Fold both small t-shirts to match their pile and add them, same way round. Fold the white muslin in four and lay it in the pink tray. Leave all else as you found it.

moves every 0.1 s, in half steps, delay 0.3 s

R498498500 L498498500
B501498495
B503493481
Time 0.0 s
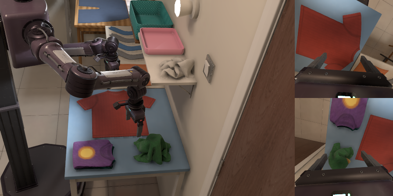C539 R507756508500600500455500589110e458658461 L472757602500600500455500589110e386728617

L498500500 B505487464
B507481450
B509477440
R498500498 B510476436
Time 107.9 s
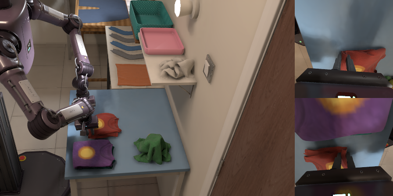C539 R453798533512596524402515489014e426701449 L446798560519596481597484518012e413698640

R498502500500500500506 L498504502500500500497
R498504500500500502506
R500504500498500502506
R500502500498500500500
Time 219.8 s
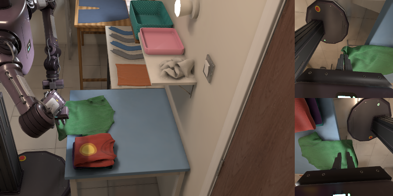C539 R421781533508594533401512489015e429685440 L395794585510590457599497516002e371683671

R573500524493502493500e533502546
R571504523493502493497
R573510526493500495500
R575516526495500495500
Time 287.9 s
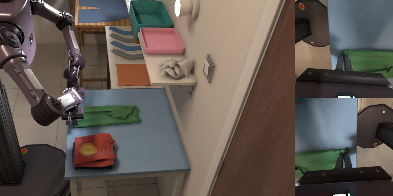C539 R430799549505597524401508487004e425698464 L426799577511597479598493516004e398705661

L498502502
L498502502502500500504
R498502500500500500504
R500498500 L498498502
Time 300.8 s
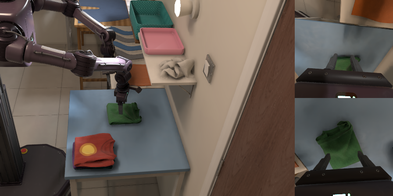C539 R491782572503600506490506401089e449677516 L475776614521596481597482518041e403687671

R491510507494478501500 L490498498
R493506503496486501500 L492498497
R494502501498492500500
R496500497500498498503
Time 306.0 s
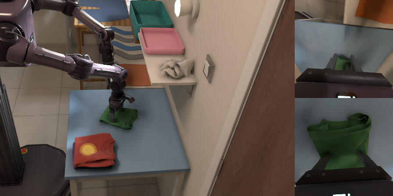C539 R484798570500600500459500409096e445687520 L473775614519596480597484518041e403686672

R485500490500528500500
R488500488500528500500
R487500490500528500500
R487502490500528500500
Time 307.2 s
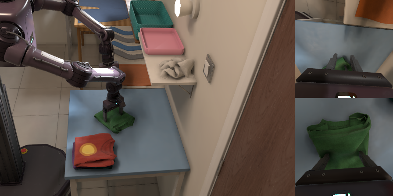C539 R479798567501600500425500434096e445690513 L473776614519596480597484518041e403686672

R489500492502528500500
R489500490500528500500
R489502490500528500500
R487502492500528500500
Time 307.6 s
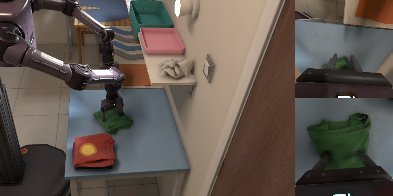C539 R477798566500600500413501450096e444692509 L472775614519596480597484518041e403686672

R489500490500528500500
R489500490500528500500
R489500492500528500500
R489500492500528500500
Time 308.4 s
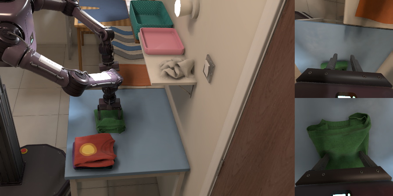C539 R474798564500600500401500490096e442695504 L473775614519596480597484518041e403686672

R491500492500528500500
R491500492500528500500
R491502492500530500500
R491500492500530500500
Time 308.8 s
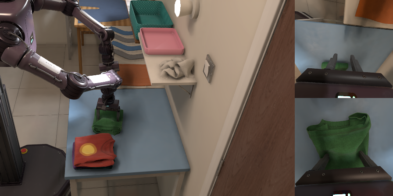C539 R472798563500600500401500510096e441697502 L472775614519596480597484518041e403686672

R491500491500528500500
R491500492500528500500
R491500492500528500500
R491500492500528500500
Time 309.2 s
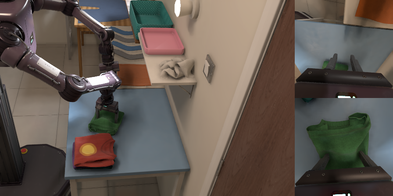C539 R471798561500600500405500532096e440699500 L472775614519596480597484518041e403686672

R491502492500528498500
R491500492500528498500
R491500492500528500500
R493502493500528500500
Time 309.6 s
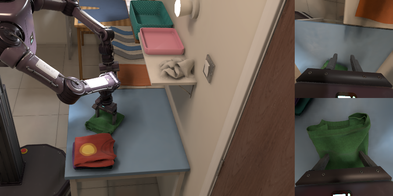C539 R469798560500600500414500550096e438701498 L473775614519596480597484518041e403686672

R493500495500528500500
R493500495500528500500
R493500495500528500500
R493500493500530500500e499504496
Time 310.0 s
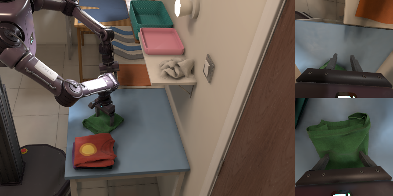C539 R468798559500600500426500567096e437703496 L472775614519596480597484518041e403686672

R493500493500530500500e499502496
R495500493500528498500
R495500495500528498500
R495500495500528500500
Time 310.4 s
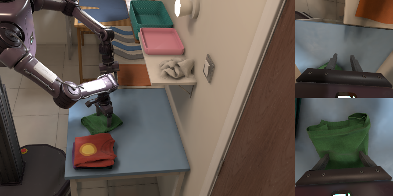C539 R466798559500600500442500581096e436704495 L472776614519596480597484518041e403686672

R493502493500528500500
R495500493500528500500
R495500495500528500500
R495500495500526500500
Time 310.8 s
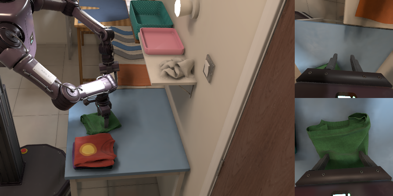C539 R465798558500600500459500591096e434706494 L472775614519596480597484518041e403686672

R495500495500522500500
R497500495500516500500
hold
hold
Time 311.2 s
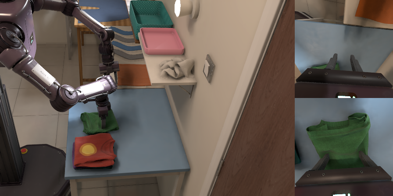C539 R465798557500600500478500597096e432707493 L472775614519596480597484518041e403686672

hold
R498486498 L500498490500500502500
R498472498500500498497 L501498482499502506500
R500462498500496498500 L502498472499502508500
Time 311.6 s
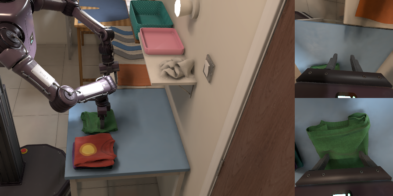C539 R464798557500600500483500598096e432708493 L472775614519596480597484518041e403686672

R501458496502492500494e517476493 L503498466501502508500
R503462496504482501500e524466488 L503500468501502506500
R503472492504472501494e523466485 L501500470499500504500
R506478489504468501500e515474484 L501500470499500504500
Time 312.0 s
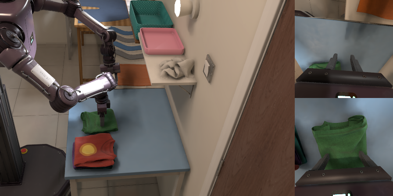C539 R464791557500600501480499598090e434705491 L473775609514597479598490517041e408687667

R508480487506468501494e509480483 L502500472499502504500
R511482483506468501500 L502502474499502504500
R515484482506468499494 L502502474499500504500
R515486482506468499500 L502502474499500504500
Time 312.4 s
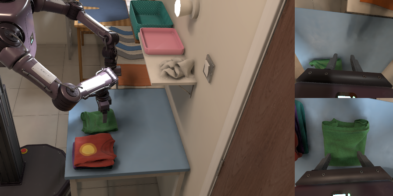C539 R466785555499600504458496591078e437699486 L474776603510597479598493516041e412688662

R515488482504470501494 L502502476499502504500
R515490482504470501500 L502502478499502504500
R515492484506468501494 L502504478499500504500
R512494486506468501500 L500504476499500504500
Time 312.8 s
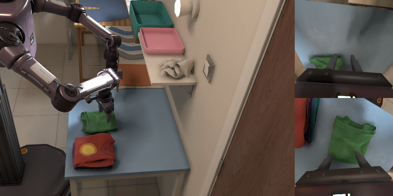C539 R470783551498600508437492578066e438696482 L475777597507597478599497515041e415689657

R512496490506468499494 L500504476499502504500
R511498492506470499500 L500506476499502504500
R509500493506470499494 L500506476499500504500
R509500493507468497500 L500508476499500504500
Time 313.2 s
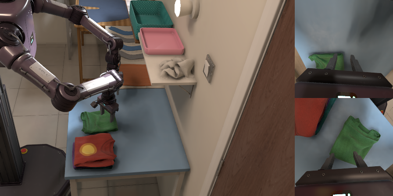C539 R473782548495599512420489559054e438693480 L476778592503597478599500514041e418689652

R509502493507468497500 L500508476499502504500
R511504496506470499500 L498510475499502506500
R511504496506470499497 L498510475
R511504498506468499500 L500512476499500504500
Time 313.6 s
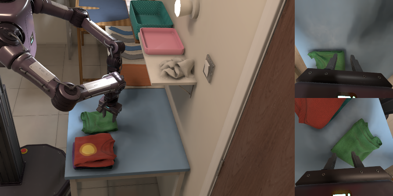C539 R476782547493599515408488538048e439692479 L476780586500597477599503514041e421690646

R511506498506468499500 L500514478499500504500
R511510498506468499500 L498514477499502504500
R510510500507470497497 L498516477499502504500
R510510502507470497500 L500516478499500504500
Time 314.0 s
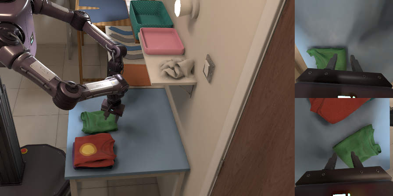C539 R479784546489598518402487514045e440691481 L477783581496597477599507513041e423691639

R508512499506472499500 L498514477499500504500
R506510501504478499500 L497510483499502504500
R504508501502484498500 L498508489
hold
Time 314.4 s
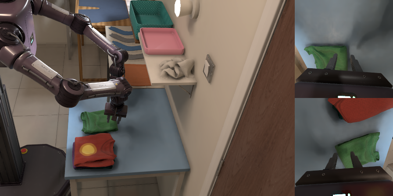C539 R481786546486597520401488491042e442690484 L477787576492597476599511512041e425692631

hold
R496498501500500500500
hold
hold
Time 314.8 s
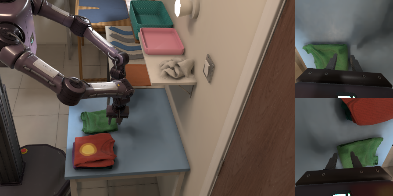C539 R482788546485597520402488483042e442690486 L477788574491597476599512512041e425693628

R498498502
hold
L495498503
hold
L495498503
hold
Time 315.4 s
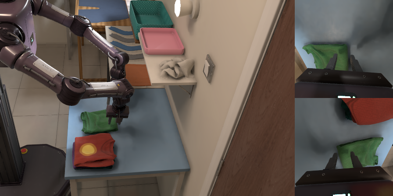C539 R482788546485597520402488483042e442690486 L477788574491597476599512512041e425693628

hold
R498502502500498500500 L496502501500498502500
R498506502500496500500 L494506501500496502500
R497512504502494500500 L490512500499494504500
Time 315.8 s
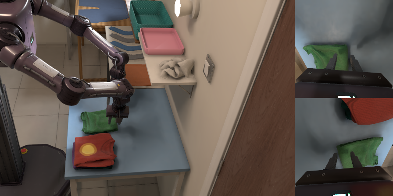C539 R482788546485597520402488483042e442690486 L477788575491597476599512512041e425693629

R497516504502492500500 L488516500501494504500
R500518502500490502500 L490518498501494504500
R500518502500490502500 L492518499501494504500
R498518502 L493518503499494504500
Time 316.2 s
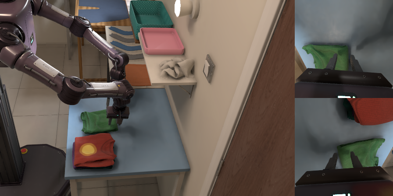C539 R482791546484596521403488479042e443691489 L476791575489597476598515516041e425694626

R496520501500498500500 L496518501
R496520501 L496518501
R496518499 L496518501
R496514499 L496514501
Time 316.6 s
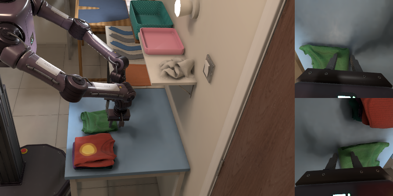C539 R483795547481596520404487474042e443693494 L475796574488596475597517519041e425695622

R498508502 L494508499
R498504500 L495504503
hold
hold
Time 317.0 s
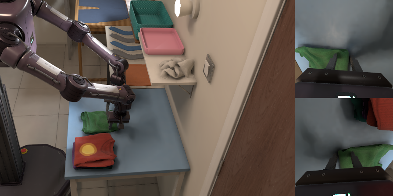C539 R483799547481596520404487474042e443694497 L476799574488596475597517519041e425696618

hold
R496500499500500500496 L493502503502500500496
R494500499 L491502503
R492500499 L490502500
R492500499
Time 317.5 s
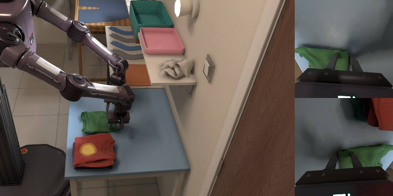C539 R483799547481596520404487474042e443694497 L476799574488596475597517519041e425696617

R490500498 L488502500
R492500499500500498496 L488500500498500500496
R492500499 L486500500
R492500499500500500496 L488500500500500500496
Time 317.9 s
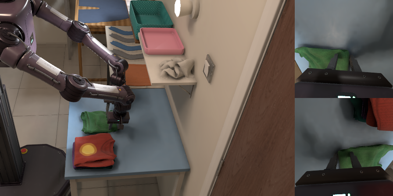C539 R482799547481596520404487474038e442694496 L475799574488596476597517519037e424696618

R490500498 L490500500
R492500499500500500496 L491502503500500500496
R490500498 L490502500
R490500498500500500496 L490500500500498500496
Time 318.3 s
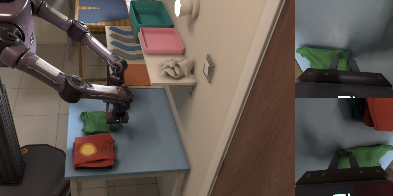C539 R481799546481596520404487474030e442694494 L474799574488596476597517519029e424697621

R492502499 L490502500
R492502499498500500496 L489502502500500500496
hold
R496502499500500500496 L494502501500500500496
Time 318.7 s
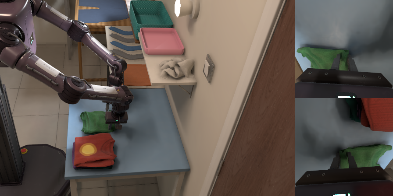C539 R480798546481596520404487474023e442694493 L473799574488596475596517520022e424697622

R496502499
R496502499500500498496 L496502501500500500496
hold
R496502499500500500496 L496504501500500498496
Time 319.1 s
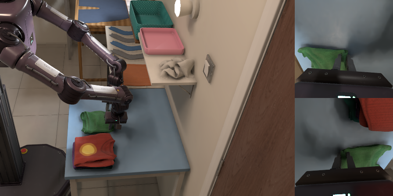C539 R480799546481596520404487474016e442694493 L472799573488596475597518519016e423697623

hold
R498502502498500500497 L495504503500500500497
hold
L496504501502500500497
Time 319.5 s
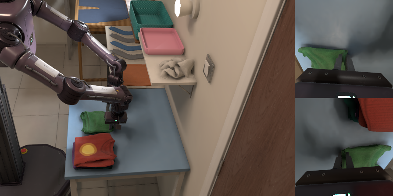C539 R479798546481596520404487474011e442694492 L472799573488596475597517519012e423697623

hold
R496502499500500500497
hold
hold
